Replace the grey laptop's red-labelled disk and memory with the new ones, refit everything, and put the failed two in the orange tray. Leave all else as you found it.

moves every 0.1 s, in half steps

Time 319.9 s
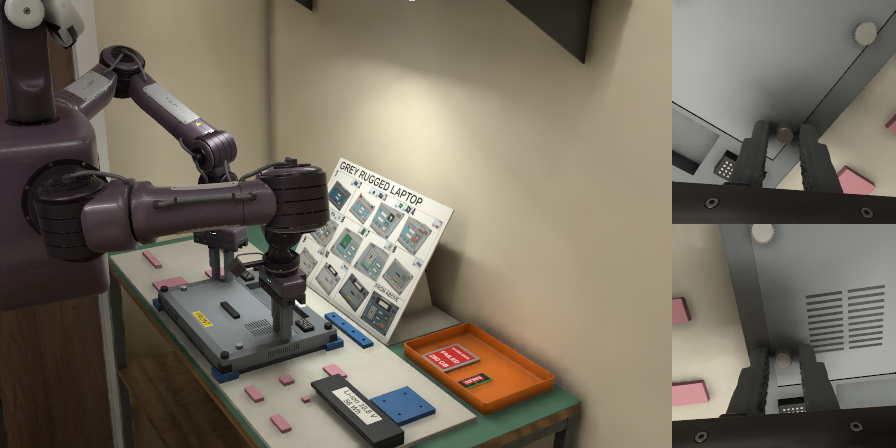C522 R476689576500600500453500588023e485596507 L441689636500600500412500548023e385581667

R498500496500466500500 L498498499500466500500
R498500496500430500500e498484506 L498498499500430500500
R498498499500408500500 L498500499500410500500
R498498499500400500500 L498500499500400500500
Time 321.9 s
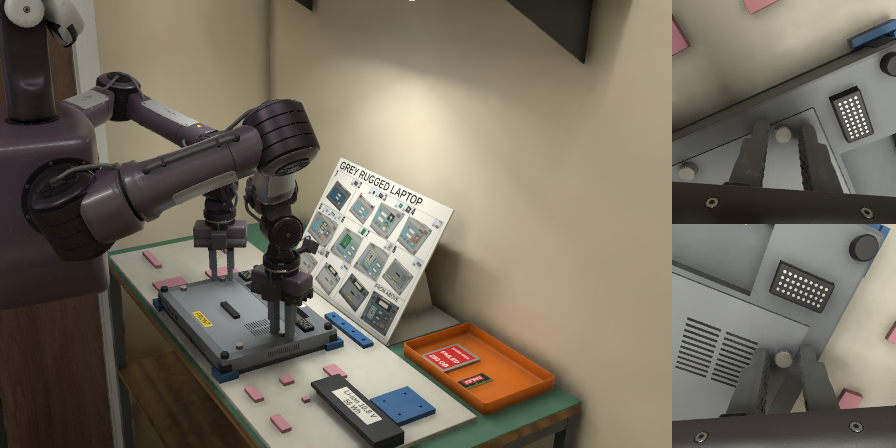C522 R476689576500600500590500457023e479576514 L441689636500600500599500513023e381595671

R498498499501394498500e502506501 L498498499501394498500
R500500497500394500500 L498498499500394500500
R498500496500394500500e500502503 L497500498500394500500e505506496
R498498499500394500500e502504501 L500500497500394500500e508490496
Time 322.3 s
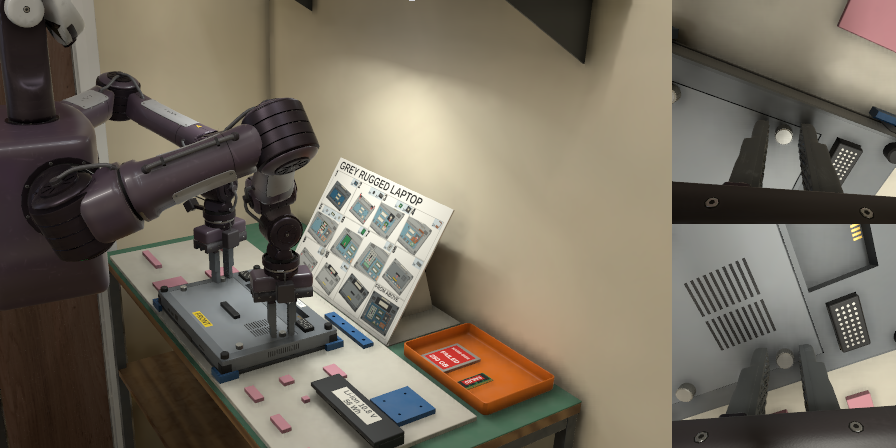C522 R476689576500600500594500535023e479575515 L440689637500600501560499580023e381595671

R500498497500394500500e503506500 L500498497500394500500
R500498497500392500500e503506500 L500498497500392500500
R500500497500392500500e500502503 L498498499500392500500
R498500499500396500492 L498498499500396500492
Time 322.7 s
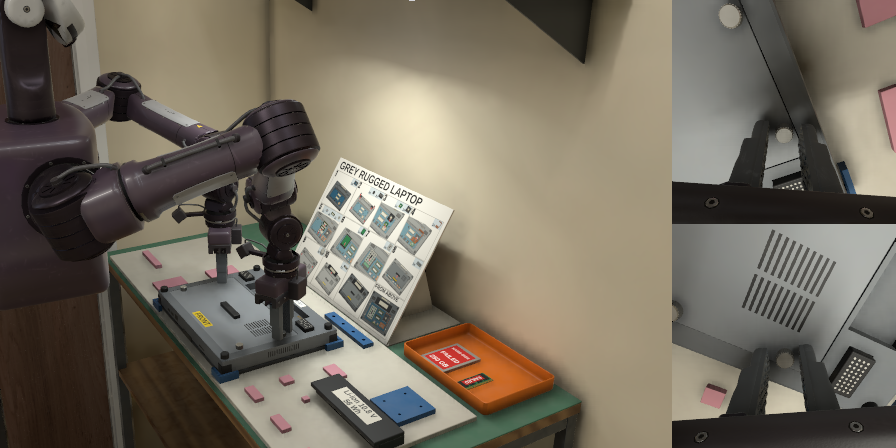C522 R476689576500600500548500588023e479576515 L441689636500600500493500600023e381595671

R498498499500404500500 L498498499500404500500
R498498499500420500500 L500500497500420500500
R498498496500452500500 L500498497501452498500
R500498497500484500494 L498498496501484498493
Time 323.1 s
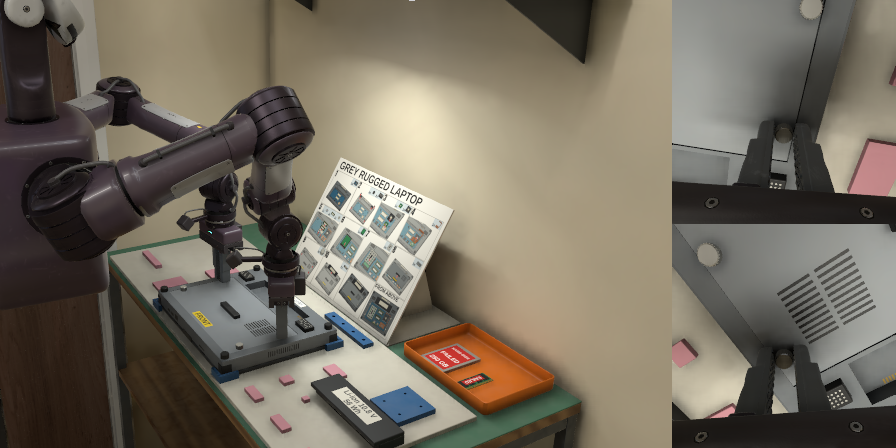C522 R476689576500600500493500600015e477572517 L441689636500600500440500580015e381598672

Le504496498
R500500497502500501495
hold
R500500497500502500495 L500498497500500500495
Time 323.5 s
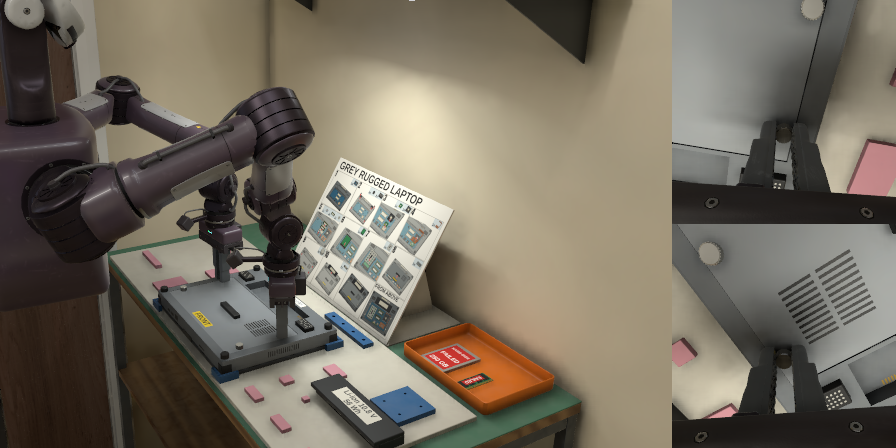C522 R476689576500600500492500600011e477572516 L441689636500600501440500580011e380597672

hold
hold
R500500497500532500500 L500498497500534500500
R500500497500568500500 L500498497500570500500e507488497
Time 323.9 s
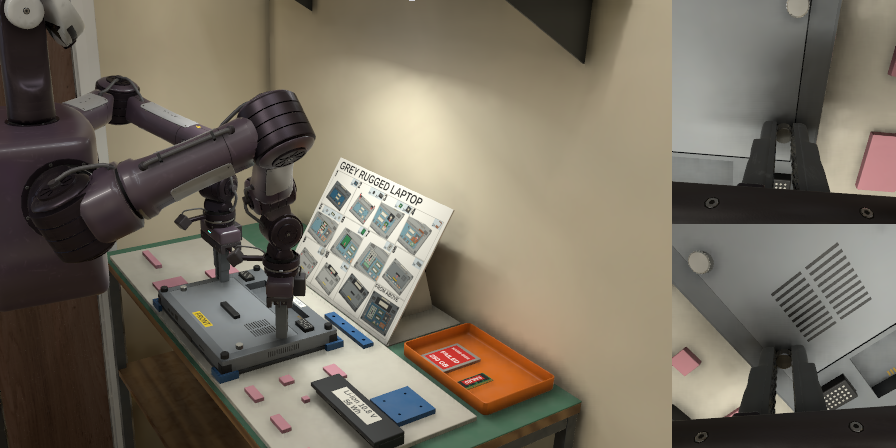C522 R476689576500600500502500600011e478573516 L441689637500600500448500585011e380597672

R500500497500590500500 L500498497500590500500e512472494
R500500497500602500500 L500498497502600501500
R500500497500606500500 L500498497502606501500e512480494
R500500497500606500500 L498498499500606500500
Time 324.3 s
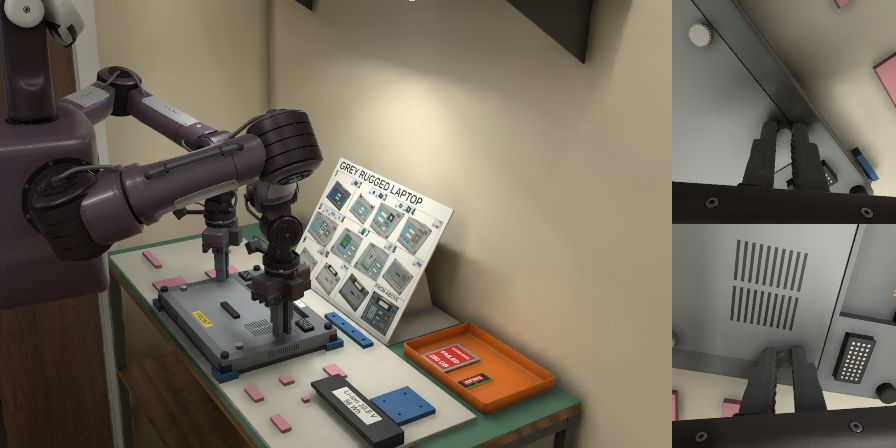C522 R476689576500600500576500565011e481579513 L441689636500600500528500596011e382592671

R500500497500606500500 L498498499500606500500
R498500496500608500500 L498498499502608501500e512484494
R498500496500608500500 L498498499502608501500
R498498496500606500500e505522496 L498498499500606500500
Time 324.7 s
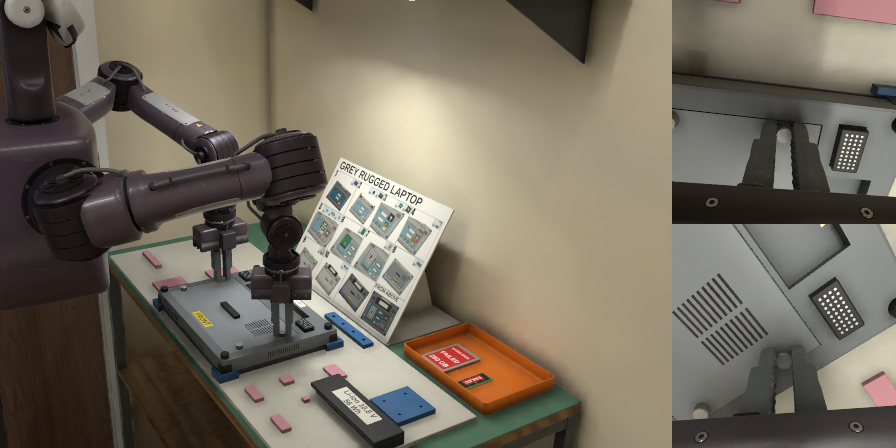C522 R476689576500600500600500490011e483585510 L440689636500600500589500545011e383589670

R498498496500606500500 L498498499500606500500
R498498496500606500500 L498498499501606498500
R496498495500608500500 L500498500503608500500
R496498495500606500500e503524500 L498498499502608501500
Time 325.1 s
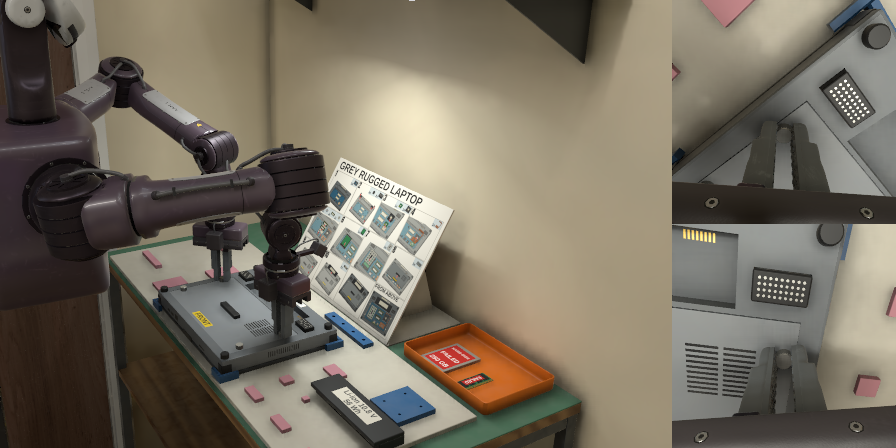C522 R477689576500600500561500421011e484591508 L440689636500600500594500467011e383587670

R496498495499606502500e499502504 L498498499500606500500
R495498496499606502500 L501496498500606500500
R495498496500606500500e499500504 L501496498501606498500
R497498498500608500500e499496504 L501496498501606498500e506506499
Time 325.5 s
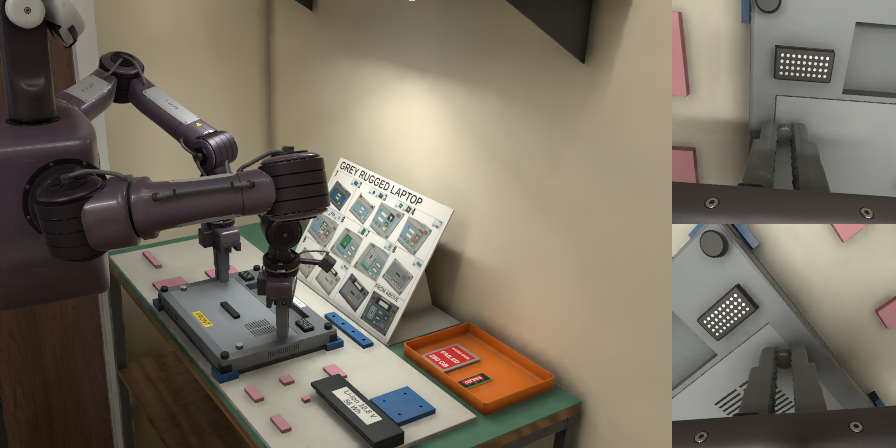C522 R477689576500600500496500400011e484591508 L440689636500600500550500414011e384584669

R497498498500606500500e500502503 L500496497501608498500
R497498498502606501500e500498500 L500496497500608500500
R497498498502606501500 L500496497500606500500e508498496
R497498498500606500500e499498504 L500496497500606500500e500512503
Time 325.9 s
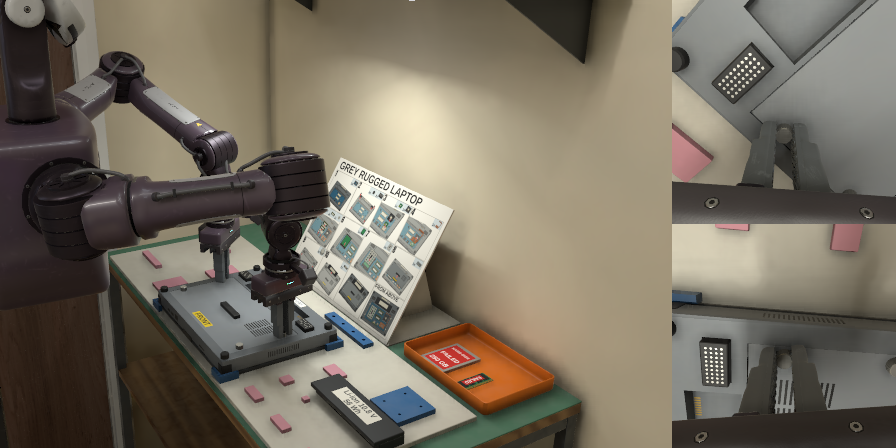C522 R477689576500600500425500434011e484592508 L440689636500600500472500404012e384584669

R497498498500606500500e499498504 L500496497500606500500
R497498498500606500500e499498504 L500496497500606500500
R497498498502608501500e500500503 L500496497500608500500e503508500
R497498498500608500500 L500496497500608500500
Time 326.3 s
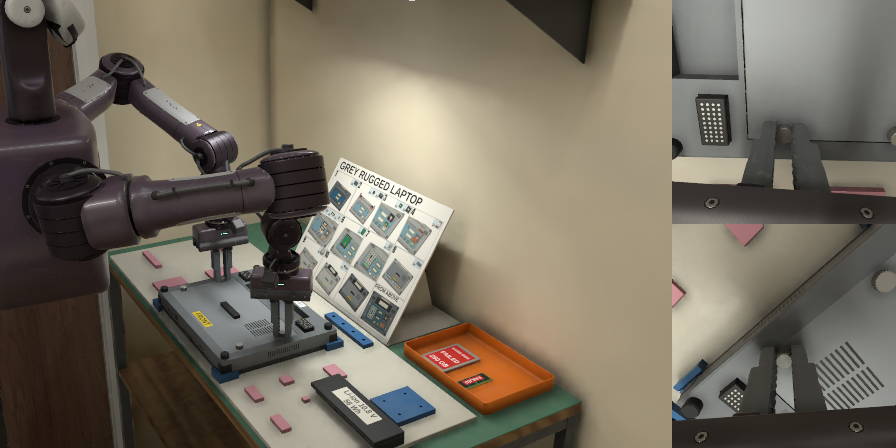C522 R476689576500600500400500509011e484591508 L440689636500600500411500454012e384584669

R498498499500606500500e500506503 L500496497500606500500
R498498499501604498500e499498504 L500496497500604500500
R498498499501596498500 L500496497500596500500
R498498499500580500512 L500496497500580500511
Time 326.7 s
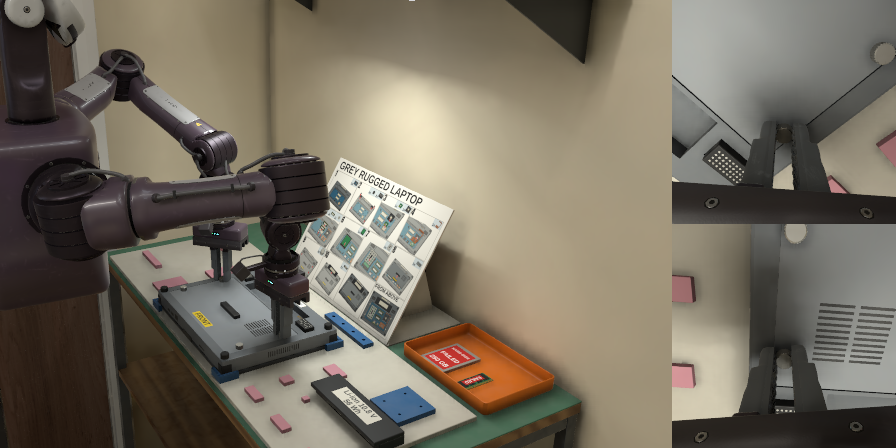C522 R476689576500600500441500581011e484592508 L441689636500600500407500536012e384583668

R498498499500548500500 L500496497500548500500
hold
hold
hold
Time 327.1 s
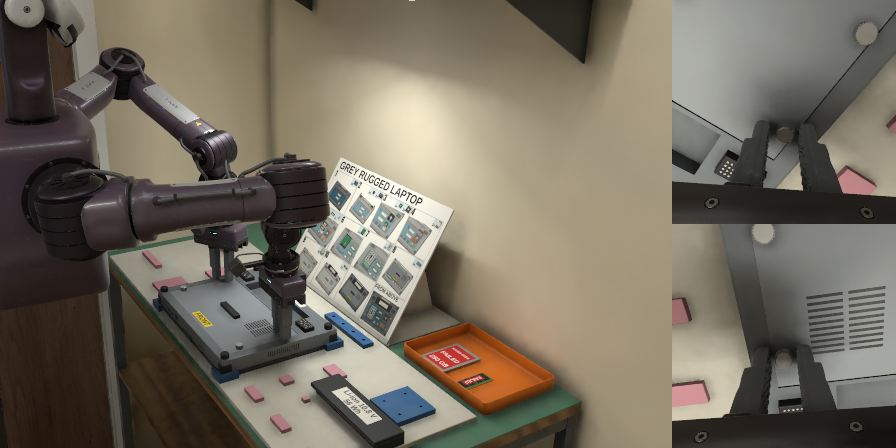C522 R476689576500600500452500588023e485594507 L441688636500600500412500548023e384582668

hold
hold
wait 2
R500498497500468500500 L498498499500466500500
R500498497500432500500e497482508 L498498499500432500500
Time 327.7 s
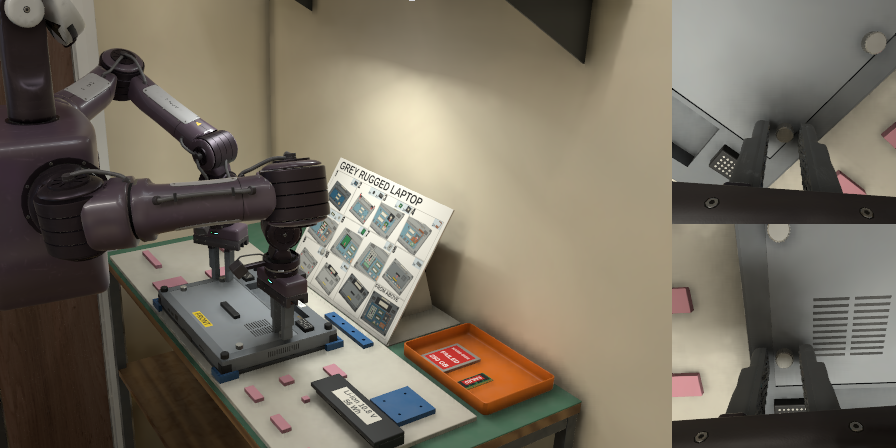C522 R476689576500600500438500579023e485594508 L441688636500600500405500532023e384582668

R498500499500410500500 L498500499500412500500
R497500498500400500500 L498500499500400500500e504512501
R497498498500396500500 L498498499500394500500
R500498497502394501500e494472508 L498498496500394500500
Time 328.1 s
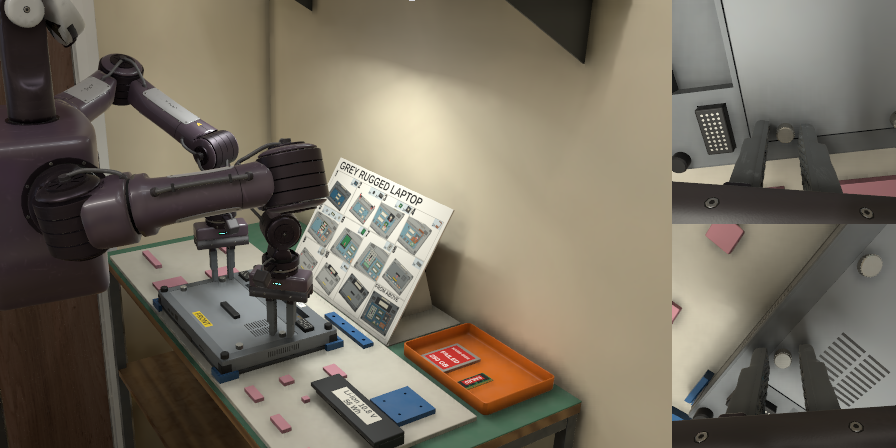C522 R476689576500600500401500515023e484589509 L441689636500600500409500459023e384585669

R500500497502394501500 L497500498500394500500
R498498499500394500500 L500498497501394498500
R498498499500394500500e491474516 L498498499501394498500
R500498497500394500500 L498500499500394500500
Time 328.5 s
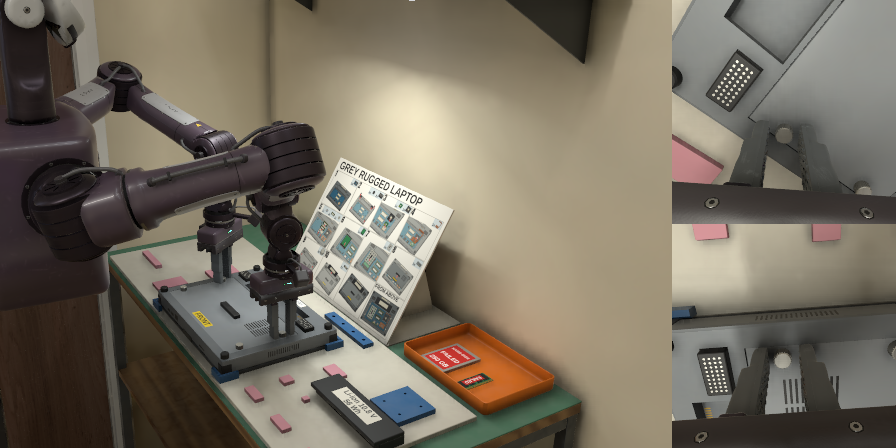C522 R476689576500600500421499439023e482583511 L440689637500600500467500406023e382589670

R498498499501394498500 L498498499500394500500e506512499
R498500499501394498500 L500498497500396500500
R500500497500394500500 L500498497500394500500
R500498497500396500492e494488508 L498500499500396500492e502510501
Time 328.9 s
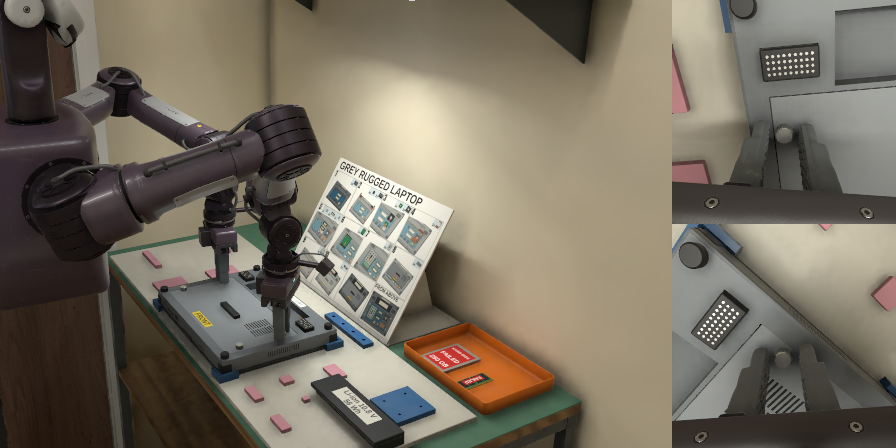C522 R476689576500600499489499401023e480577514 L441689636500600500544500410023e382592671

R500498497500406500500 L500498497501406498500
R498498499500422500500 L498498496501420498500
R498498499500454500492 L498498496500454500493
R498498499502484501493 L498498499500484500494
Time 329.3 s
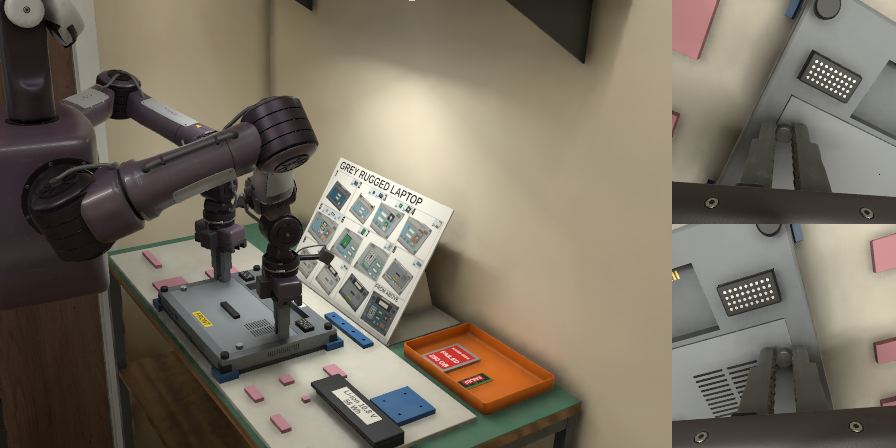C522 R476689576500600499535499406012e479575515 L440689636500600500580500440012e381594671

hold
L500498497500500500495
R500498497500500500495
hold
R500498497501506498500 L498498499500506500500
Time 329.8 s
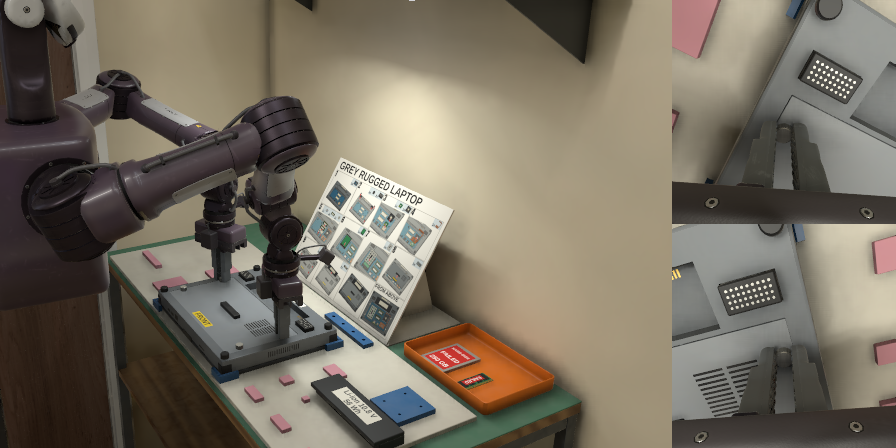C522 R476689576499600500536500407012e479575515 L441689636500600500581500441011e381594671

R500498497501534498500 L498498499500532500500
R500498497500566500500 L498498499500562500500
R500498497500588500500 L498498499500584500500e508486496
R500498497500600500500 L498498499500596500500
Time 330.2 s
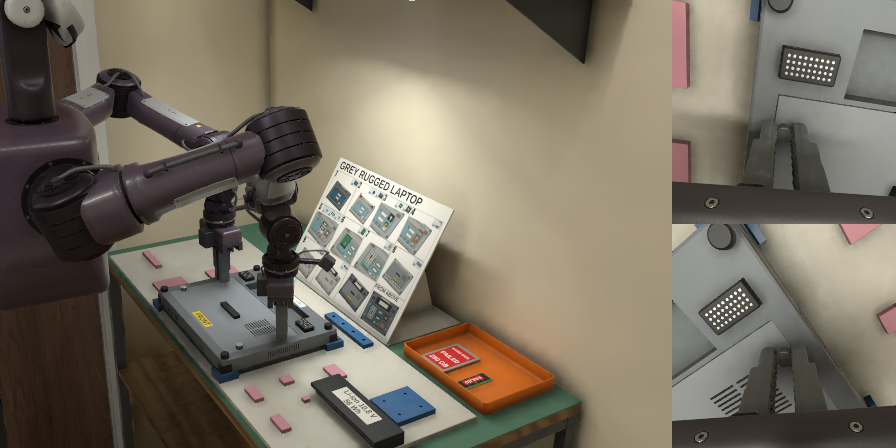C522 R476689576500600500493500400012e481579513 L440689636500600500550500413011e381592671

R500498497500604500500 L498498499500600500500
R500498497500606500500e507526493 L498498499500602500500
R500498497500606500500 L498498499500602500500
R498498496500606500500 L498498499500600500500e509482494
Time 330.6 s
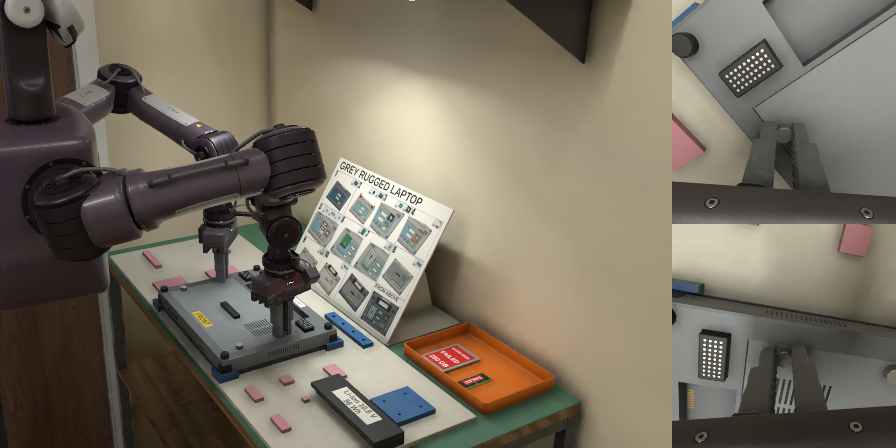C522 R476689576500600500431500428012e483585511 L440689636500600500485500401011e382590671

R498498496500606500500 L498498499500600500500
R498498496500606500500e506524492 L500498497500602500500
R498498496500606500500 L500498497500602500500
R498498496500606500500 L500498497500602500500
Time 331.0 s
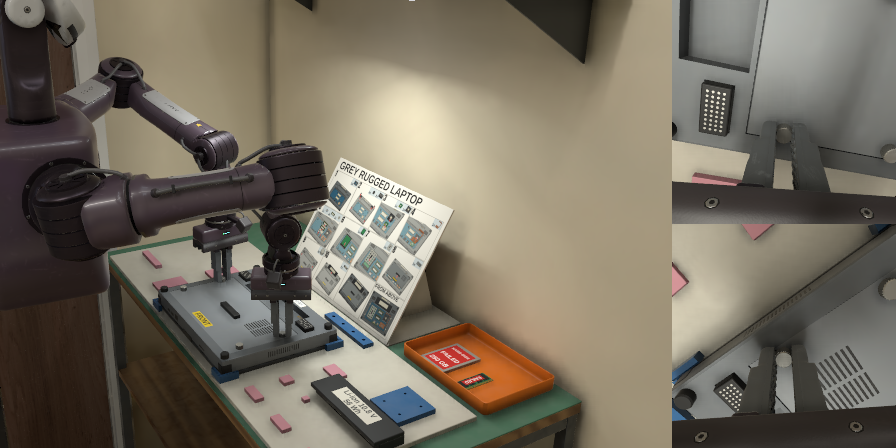C522 R476689576500600500400500510012e484590509 L440689636500600500416500446012e383587670

R498498496500606500500e502516497 L500498497500602500500e510482493
R498498496502604501500e499496502 L498498499500600500500
R497498498502596501500 L498498499500592500500
R498498499500582500511 L498498499500578500511
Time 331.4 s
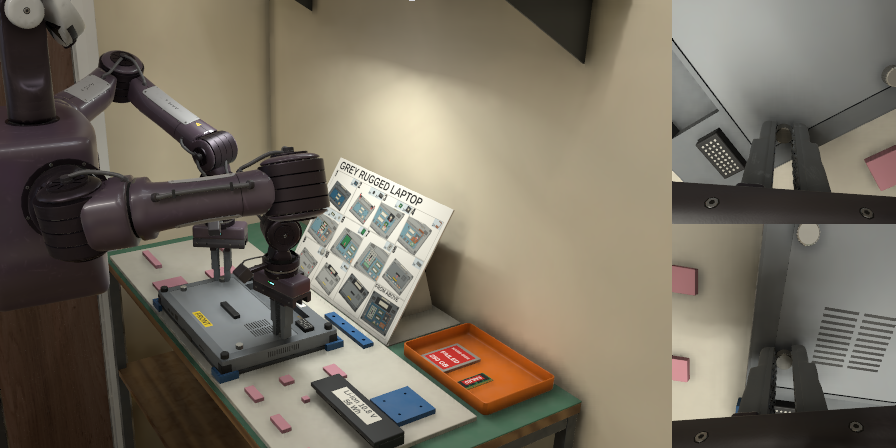C522 R476689576500600500435500576012e484592508 L441689636500600500401500516012e384583668

R500498500500548500500 L500498497500548500500
R500498497500518500500 L500498497
hold
hold
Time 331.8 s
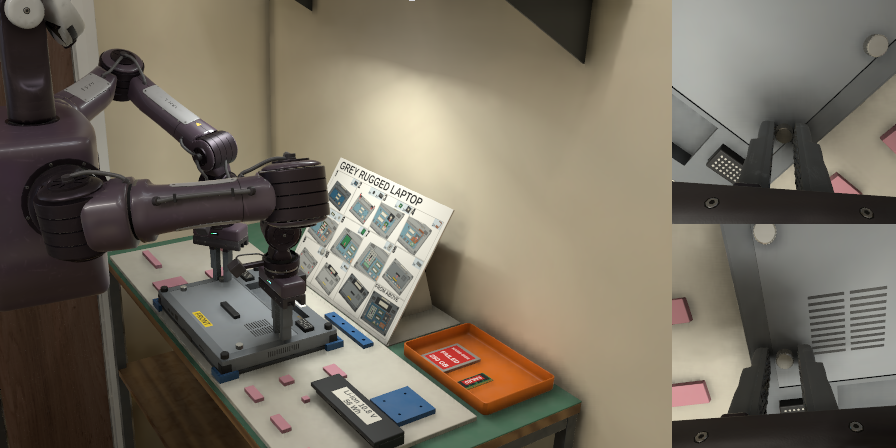C522 R476689576500600500453500588023e485594507 L441689636500600500407500537022e384582668

hold
hold
hold
R500480497500498500540 L498478499
R502462494500496500540e499472492 L497458500500498500500
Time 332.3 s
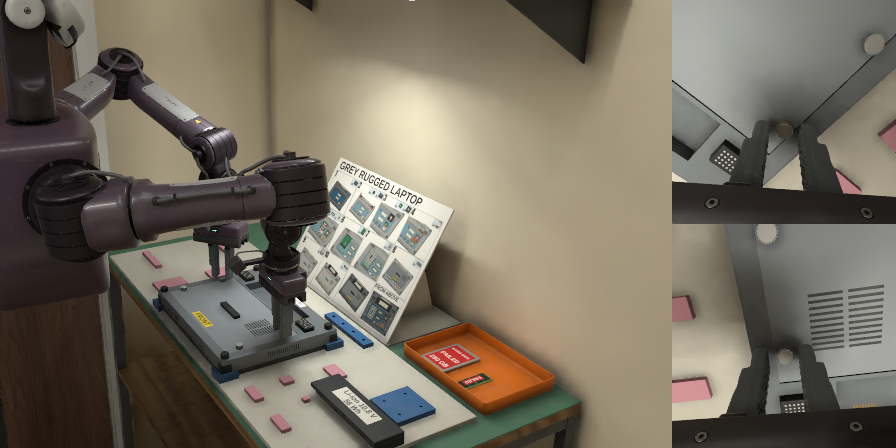C522 R477686576500600500452500588023e485593507 L441686637500600500407500536023e384582668

R505468486500488500540e499478487 L495456504501492498500
R512484477500480500540e501488478 L492468511501486498500
R519496467500472500532e501494471 L489478519502478501500
R524502460500466500500e500492466 L487484525499470502500
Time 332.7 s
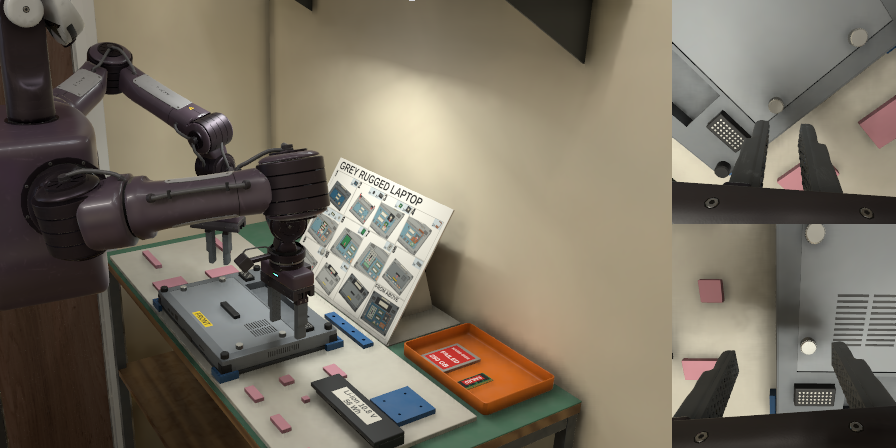C522 R480683570500600500437500578076e484589502 L439679640500600500403500524023e379579669

R524504456500462500500 L486486527500466500500
R524502456500462500500 L485486528500466500500
R527502455500462500500 L485486528500466500500
R526502454500462500500 L483486530500464500500
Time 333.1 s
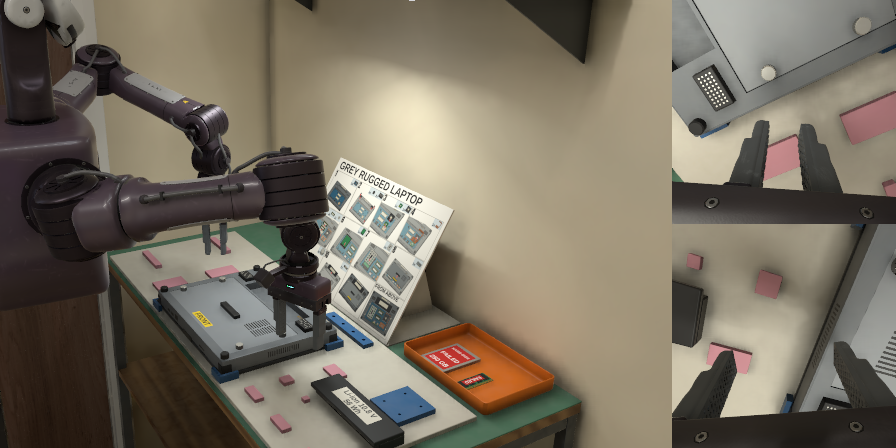C522 R485684562500600500420500560076e484588493 L436677646500600500400500501023e372580671

R524502456500462500500 L485486531500466500500
R526502457500462500500 L485486531502466501500
R526504457500462500500e494492471 L485486528502466501500
R524504456501464498500e492490470 L485486528500466500500
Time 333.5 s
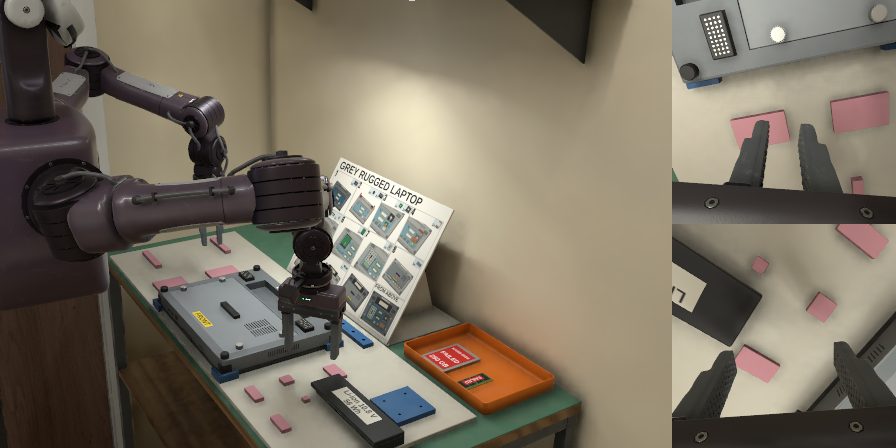C522 R492685552500600500405500531076e483587485 L433674653500600500404500471023e366582672

R524502456501462498500 L483486530500466500500
R524502456500462500500 L483484530500466500500
R527502455500462500500 L486484529500466500500
R527502455500462500500 L486486527502468501500e484500501
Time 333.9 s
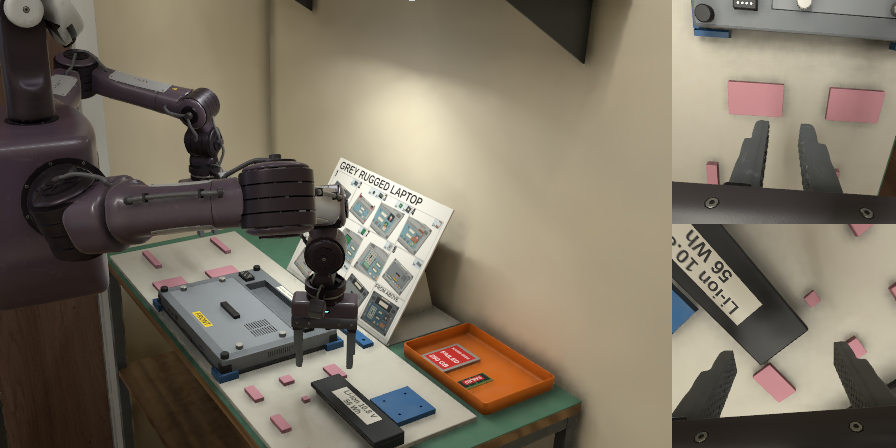C522 R497686542500600501400500502076e481586477 L430671660500600500415500448023e360583673

R524502456498462499500 L488490521502474501500e490498500
R523502458498462499500 L491492516500480500500e493498500
R524502456500462500500 L494496508
R526502457500462500500
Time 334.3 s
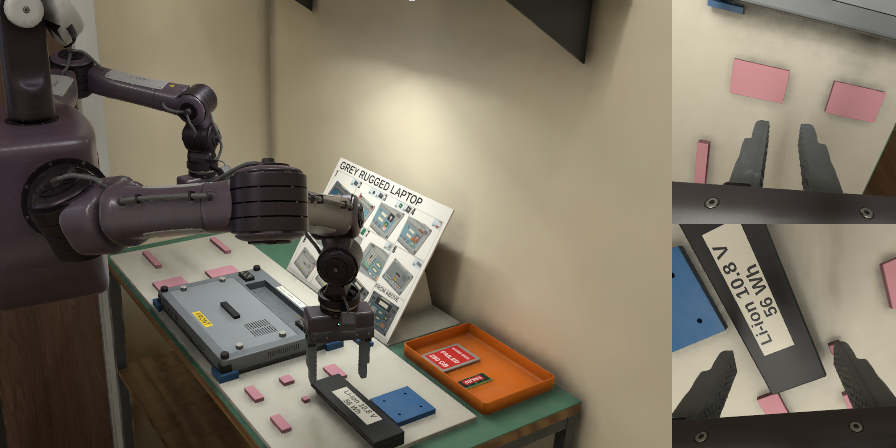C522 R503687533500600500404500474076e478585471 L428670664500600500422500438023e357583673

R526502457501462498500e492514474
R525504459501464498500
R519504464500470500500
R513500475500478500500
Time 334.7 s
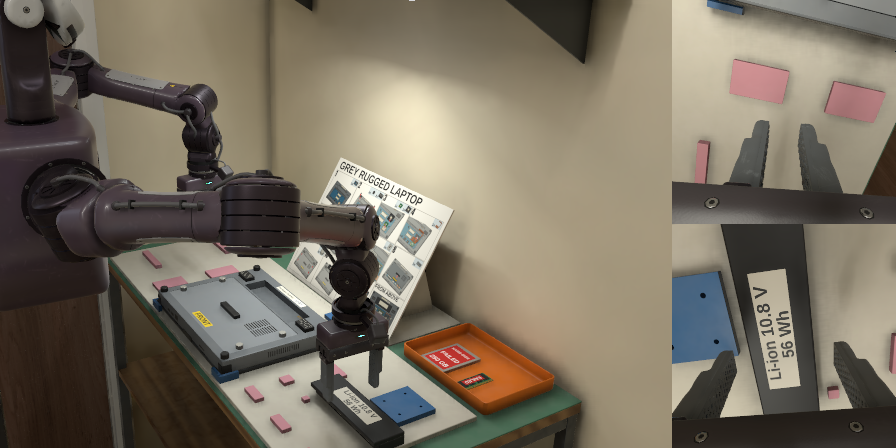C522 R508687525500600501412500452076e476587465 L428670663500600500422500438023e357583673

R505498486
R501498496498496499500
hold
hold
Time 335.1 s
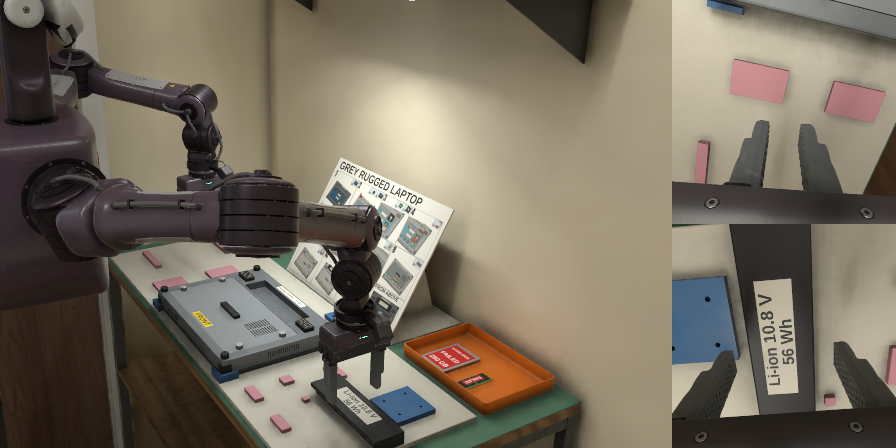C522 R509687524500600500415500448076e476587465 L428670663500600500421500438023e357583673

L498498499
hold
hold
R497500500
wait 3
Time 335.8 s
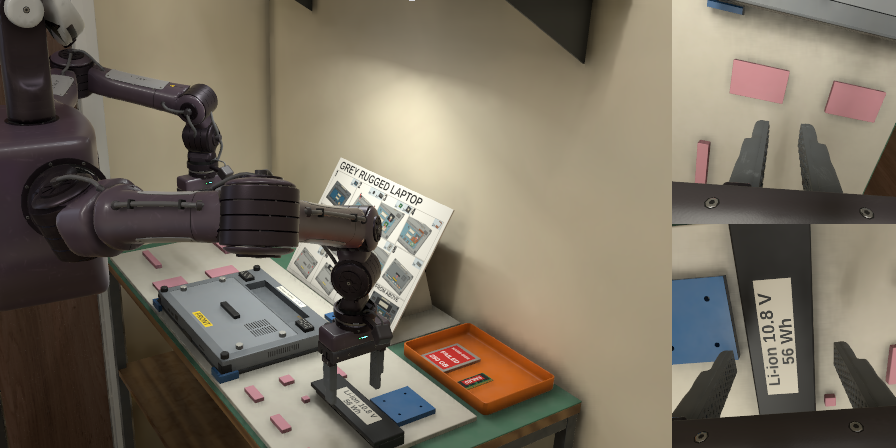C522 R509688524500600500415500448076e476587465 L428670663500600500421500438023e357583673

R501514498e505514504
R506530499e508526506
R504534498
R501528498
